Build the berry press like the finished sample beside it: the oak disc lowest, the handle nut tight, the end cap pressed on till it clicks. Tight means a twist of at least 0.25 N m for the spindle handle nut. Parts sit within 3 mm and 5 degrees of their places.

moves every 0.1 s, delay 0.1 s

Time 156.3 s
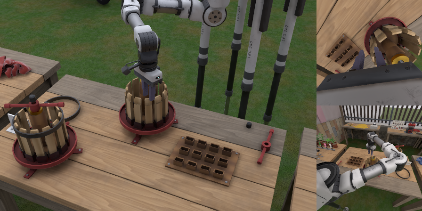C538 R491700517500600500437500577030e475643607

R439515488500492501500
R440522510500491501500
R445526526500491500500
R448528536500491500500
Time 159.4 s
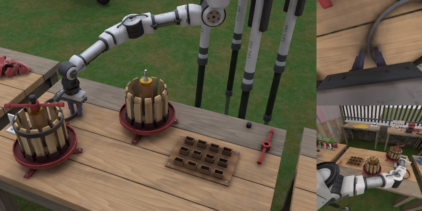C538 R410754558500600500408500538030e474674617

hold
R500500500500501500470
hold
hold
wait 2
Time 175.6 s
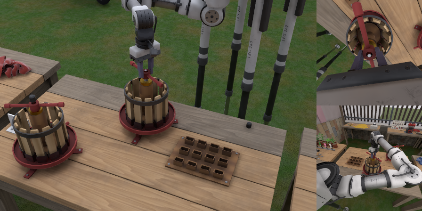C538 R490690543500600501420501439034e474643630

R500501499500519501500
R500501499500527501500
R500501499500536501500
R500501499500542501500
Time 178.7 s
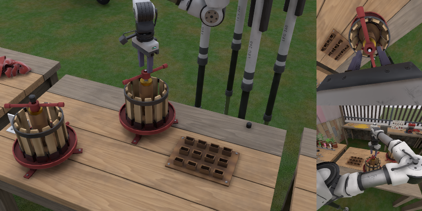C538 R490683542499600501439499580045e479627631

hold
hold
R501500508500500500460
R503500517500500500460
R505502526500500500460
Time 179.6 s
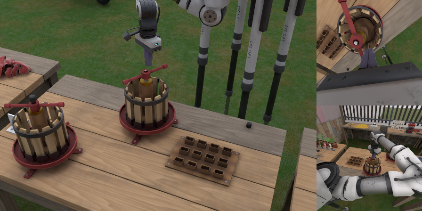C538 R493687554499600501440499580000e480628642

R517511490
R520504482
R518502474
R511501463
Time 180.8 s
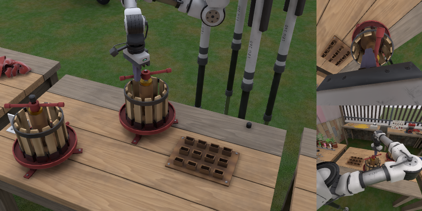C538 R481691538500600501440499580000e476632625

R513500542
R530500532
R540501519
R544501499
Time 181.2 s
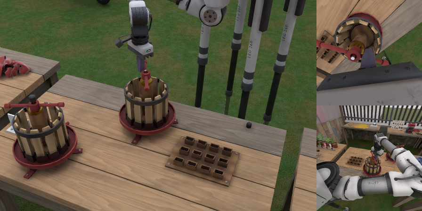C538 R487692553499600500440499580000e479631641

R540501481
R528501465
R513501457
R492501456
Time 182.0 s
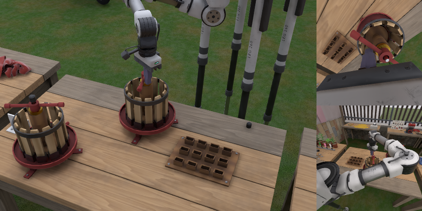C538 R490692531500600501439499580000e477630620

R467500531
R484500541
R501500545
R521501539
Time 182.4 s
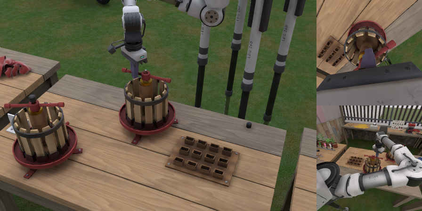C538 R480692544500600501440499580000e477632632

R535501527
R544501509
R544501491
R535501473
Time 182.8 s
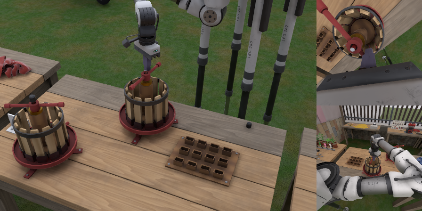C538 R494693553499600500440499580000e480630642

R522501461
R503501455
R485501458
R468501470
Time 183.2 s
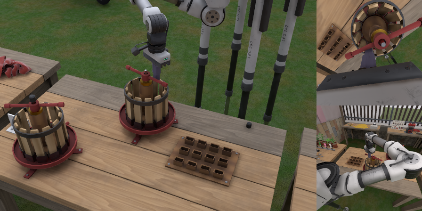C538 R500693537499600501440499580000e478628626

R458500485
R456500505
R461500522e498508526
R475501536
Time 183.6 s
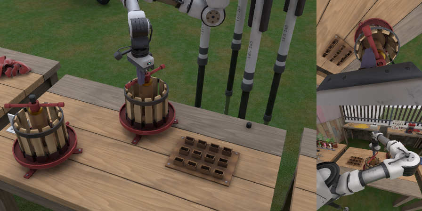C538 R484693534500600501439499580000e477631621

R490501544
R512500543
R527500535
R540501519
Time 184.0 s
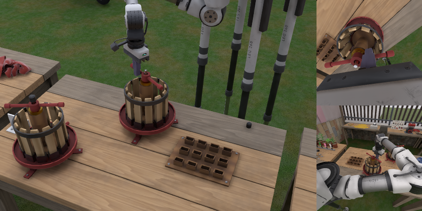C538 R483694550499600500440499580000e478632638

R544501502
R541501482
R531501467
R514501458
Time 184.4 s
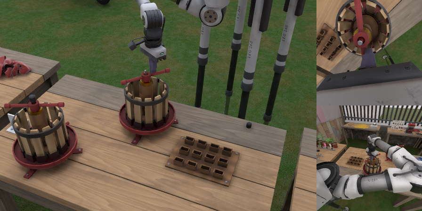C538 R499694549499600501440499580000e479629638

R495501456
R476501463
R464500474
R457500492
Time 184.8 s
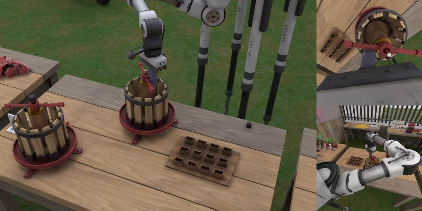C538 R495694533499600501440499580000e477629621

R459501509
R467501522
R478500526
R489500526e501504527
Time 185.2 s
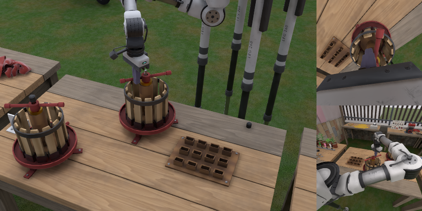C538 R481694537500600501440499580000e477631625

R497500524
R502500520
R504500516
R505500513
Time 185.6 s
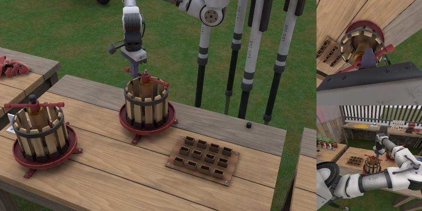C538 R479694546499600501439499580000e478632635

R505500511
R505500508
R504500506
R503500504
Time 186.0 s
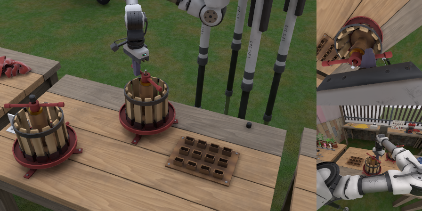C538 R481694550499600501440499580000e479632639

hold
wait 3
R502500501
R503500502
R504500503
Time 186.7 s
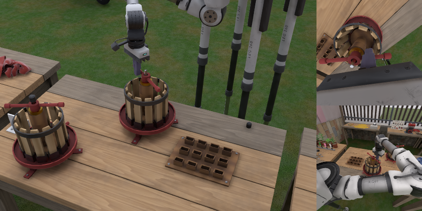C538 R482694550499600501440499580000e479631640

R504500503
hold
R503500503
hold
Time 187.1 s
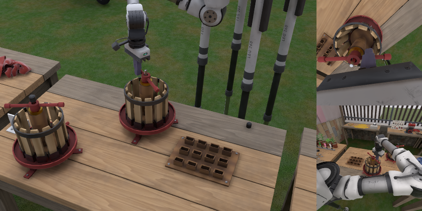C538 R482694551499600500440499580000e479631641

hold
hold
R501498499
R498493496
R497481495
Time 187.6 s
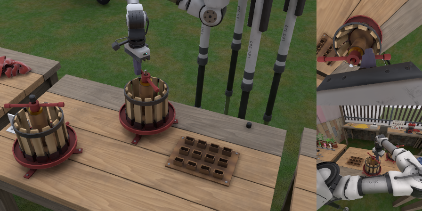C538 R482694551499600500440499580000e479631641

R497471496
R499473498
R499481499
R500491499
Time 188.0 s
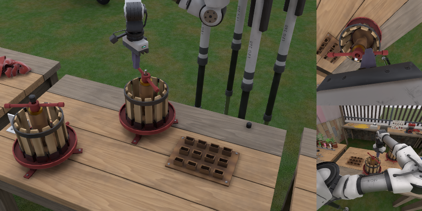C538 R481685549499600501439499580000e480627639

hold
hold
R500500500
R500499500500500500540
R501492499500500500540
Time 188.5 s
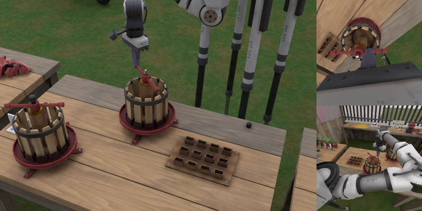C538 R481683549499600501440499580000e480626639

R506485499500500500540
R523482497500500500540e498502494
R542483495e497503489
R557490493e499496485
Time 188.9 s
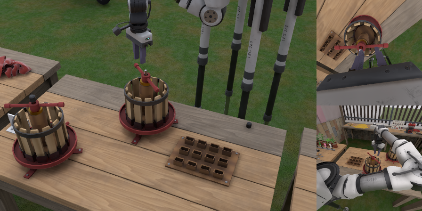C538 R487677548499600501439499580039e481625638

R565496494e497499480
R568500494e495504472
R568501494e498498467
R567501493e498500459
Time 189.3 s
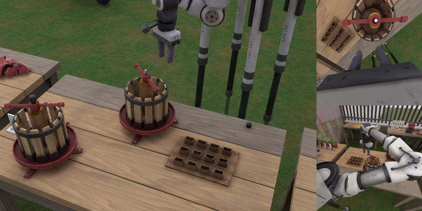C538 R513675546499600501440498580043e479625630

R568501493e500500453
R568505493e503501447
R567509494e507504442
R566515494e512502440
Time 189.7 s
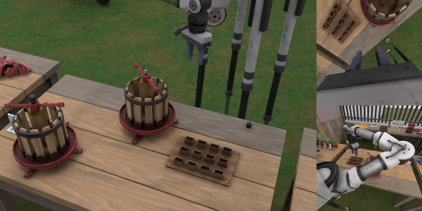C538 R541676543498600501440498580043e480624611

R564520494e515510436
R561527494500500499500e520511436
R558534494e525509440
R553541495e529505446
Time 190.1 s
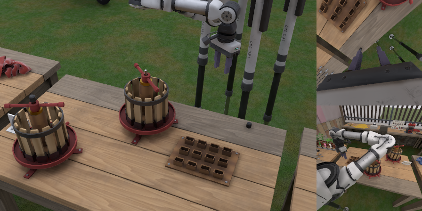C538 R566686541499600501440498580043e486627585

R549547496e529509450
R543552496e530515453
R537556496
R531560496
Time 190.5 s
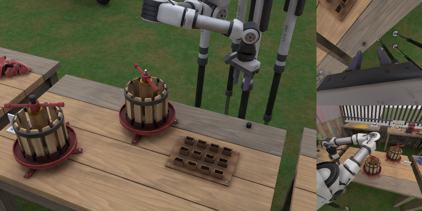C538 R586705540499600501439498580043e499631564

R527562497
R523560497
R520555497
R514541498
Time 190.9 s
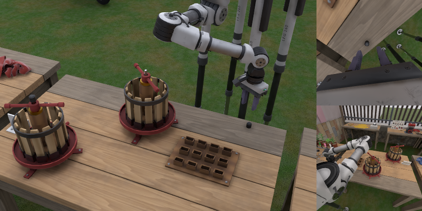C538 R597730539499600501439498580043e511642549

R509526499
R504512499
hold
hold
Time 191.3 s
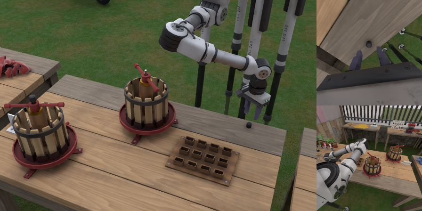C538 R600739538499600501440499580043e516650544

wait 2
R499507500
R499516499500500499500
R499525499
R499530499
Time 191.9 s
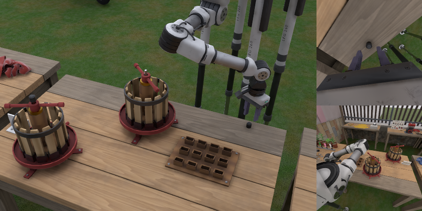C538 R600742538500600501440499580043e516652544

R500527500
R500520500
R500510500
hold
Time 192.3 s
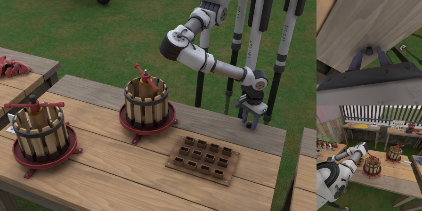C538 R600753538500600501439499580043e517658543

R500500500
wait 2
R500500500500500500460
R500500500500500500460
R500500500500500500460
hold
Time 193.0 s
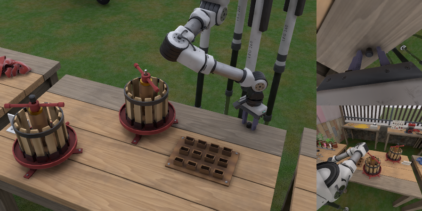C538 R600754538500600501440500580043e517659543

R500500500500500500471
hold
R500495500
R500487500
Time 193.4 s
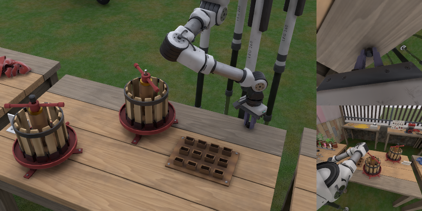C538 R600754538500600501440500580021e517659543

R496473500500499500500
R488457500500497500500
R475449501500493500500
R460450502500489500500
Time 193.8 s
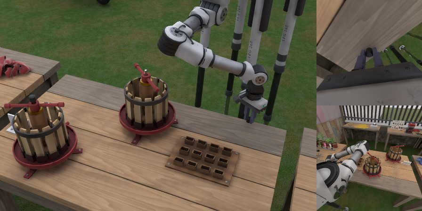C538 R598743538500600500438500579021e514652545

R450454502501486500500
R446456503501485500500
R445457503500485500500
R444457503500485501500
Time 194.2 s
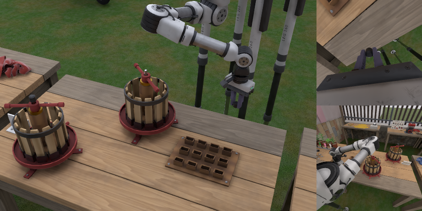C538 R580724539501600501425500566021e497638563

R444456502500485501500e469483563
R445456502501485501500e474489561
R445457502501485500500e479493560
R445457502500485500500e484496557
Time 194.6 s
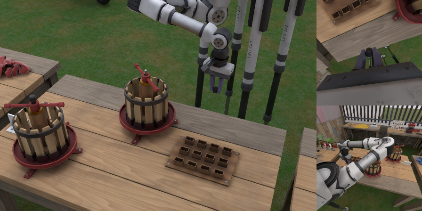C538 R557706540500600501413500549021e483630589

R444456502500485500500e488499552
R444456502500485501500e492501545
R443459502501484501500
R441462502501484500500
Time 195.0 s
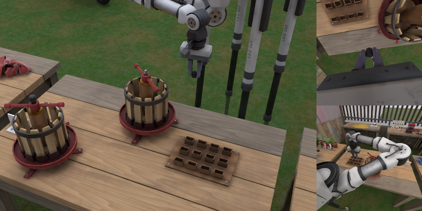C538 R535688540500600500404500530021e478629610

R438470502500483500500
R434480503500482500500
R434492503500482501500e498508524
R438502503500484501500e501501521
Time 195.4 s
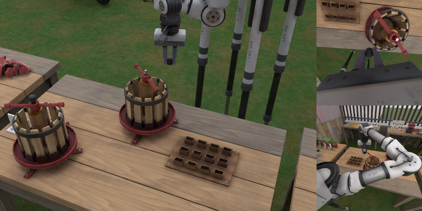C538 R510675541500600501400500506021e476633623

R454511502500488501500e500503514
R475517501500493500500
R491516500
R497509499
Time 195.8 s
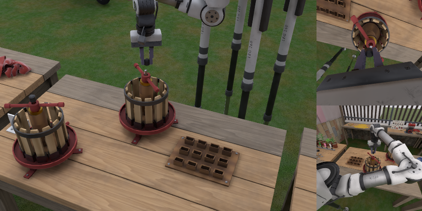C538 R491678542500600501401501488021e476635629

hold
hold
R501501500
hold
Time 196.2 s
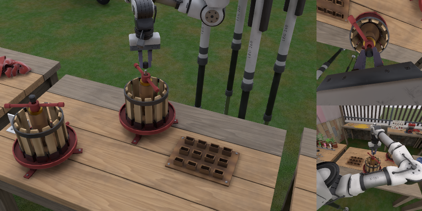C538 R490680542500600501401500488021e476636629

hold
hold
R500503501
R500507501
R500508501
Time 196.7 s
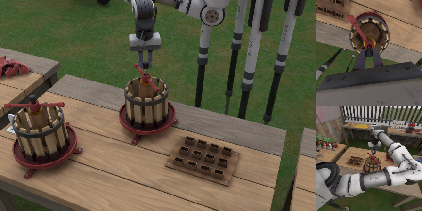C538 R491681542500600501401500488021e476636630

R500508501
R500507501
R500506500
R500506500
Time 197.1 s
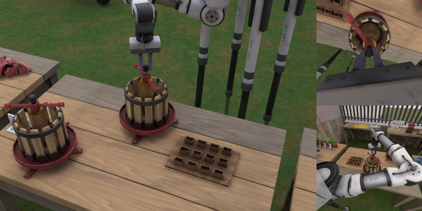C538 R491684543500600501401500488021e475638630

R500505500
hold
R500501500
hold
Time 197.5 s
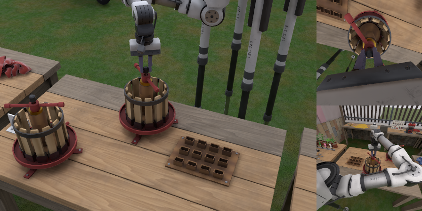C538 R490686543500600501401500488021e475639630

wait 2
R500502500
R500503500
R500505500
R500507499
R500509499
R500510499
R500511499
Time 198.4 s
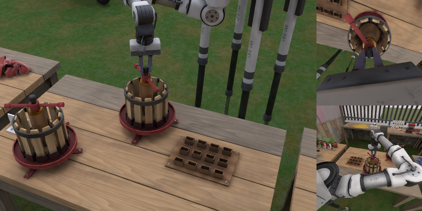C538 R490686542500600501401500488021e475639630

hold
hold
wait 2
R499501499500500500500
hold
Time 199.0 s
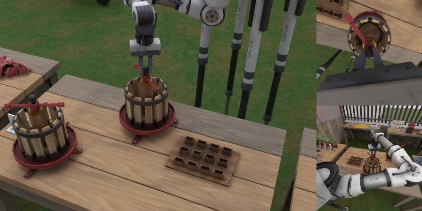C538 R490686542500600501401500488021e475639630

hold
hold
R500500500
hold
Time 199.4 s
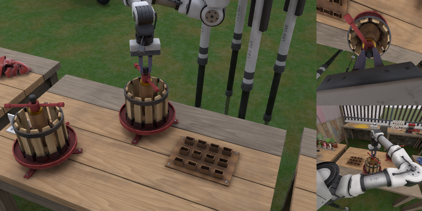C538 R490686542500600501401500488021e475639630

hold
hold
hold
R500500500500500500511
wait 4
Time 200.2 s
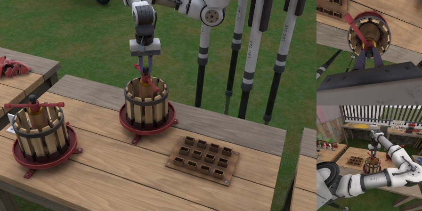C538 R490686542500600501401500488029e475639630

hold
R500501500
hold
R500496499
R500487499
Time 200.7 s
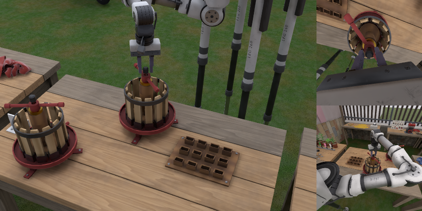C538 R490686542500600501401500488032e475639630

R501482500
R501485501
R500491501
hold
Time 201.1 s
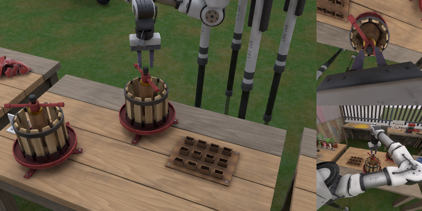C538 R491680542500600501401500488032e476636630

R500499500
hold
hold
R500500500500500500468
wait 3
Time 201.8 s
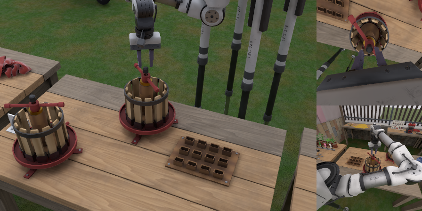C538 R490680542500600501401500488032e476635630

hold
hold
hold
hold
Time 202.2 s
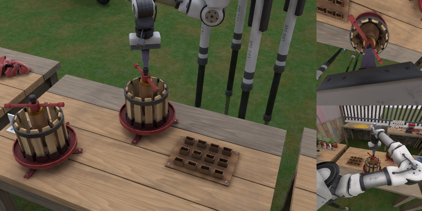C538 R490680542500600501401500488000e476635630

R500502500
R500505501500499500500
R500507501
R500507500
R500507500
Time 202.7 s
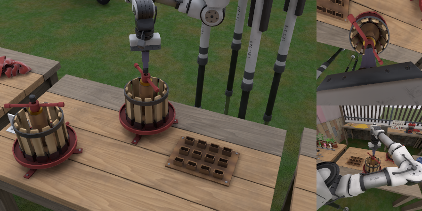C538 R490681543500600501401500487000e476636630

R500508500
R500509500
hold
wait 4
R499511500
